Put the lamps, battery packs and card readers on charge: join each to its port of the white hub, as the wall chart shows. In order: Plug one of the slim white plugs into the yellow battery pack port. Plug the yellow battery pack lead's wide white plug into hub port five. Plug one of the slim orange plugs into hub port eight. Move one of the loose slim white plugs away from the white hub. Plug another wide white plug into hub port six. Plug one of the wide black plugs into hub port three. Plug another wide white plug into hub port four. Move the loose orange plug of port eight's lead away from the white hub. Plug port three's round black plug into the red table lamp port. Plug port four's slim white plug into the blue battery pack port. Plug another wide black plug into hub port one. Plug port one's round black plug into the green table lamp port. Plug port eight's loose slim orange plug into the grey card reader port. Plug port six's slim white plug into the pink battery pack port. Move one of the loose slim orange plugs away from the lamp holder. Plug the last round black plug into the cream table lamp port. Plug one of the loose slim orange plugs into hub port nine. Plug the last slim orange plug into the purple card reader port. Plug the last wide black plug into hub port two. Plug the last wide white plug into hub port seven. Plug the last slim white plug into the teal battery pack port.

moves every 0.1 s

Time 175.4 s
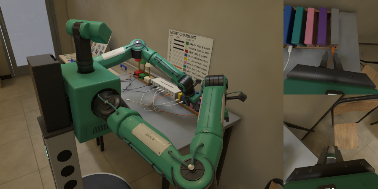C527 R584626424525597500497500400025e534602343 L589658526547586519537500407019e496577569

L469493511500531500500e471492545
L466498513500535501500e467498548
L465499513500537501500e465503547
L464500513499537500500e464510546
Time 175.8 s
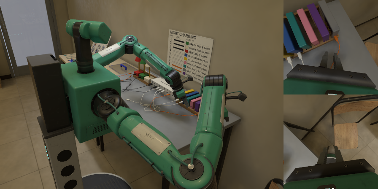C527 R584626424525597500498500400025e534602343 L576657532550586494488500401019e484575589

L463500514499537500500e462514544
L462500514500537500500
L462500514500538501500
L462500514500538501503
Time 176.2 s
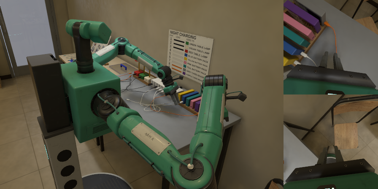C527 R584626424525597500498500400025e534602343 L561657538540587470439500421019e468582606

L461501515499537501500
L460501516499537500500e471528522
L460500516500537500500
L460500516500538500500
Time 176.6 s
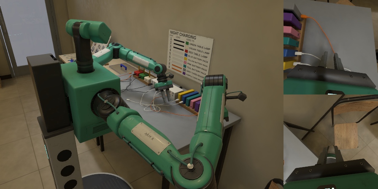C527 R584626424526597500498500400025e534602342 L545657545520587454407501462022e456593617

L460501517500538501500
L460501518500537501500e489514506
L460500519500537501500e492508504
L459500519500537501500e493504503
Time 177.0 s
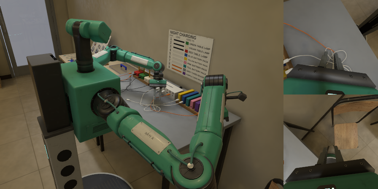C527 R584626424526597500498500400025e534601342 L529658553493587451401501515022e449599620

L459500520500537501500e493505503
L460500520500537501500e495503502
L460500522500538501500e495501502
L461500522500537501500e495499502
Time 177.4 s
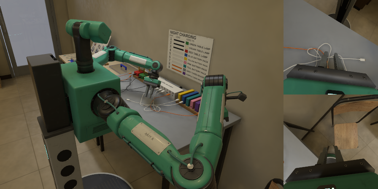C527 R584626424526597500497500400025e534602342 L513658562469587461422501563022e446600622

L461499522500537501500e494498502
L461500522501537501500e491498503
L461500524501538501500e490497503
L463499524500538501503e488498504
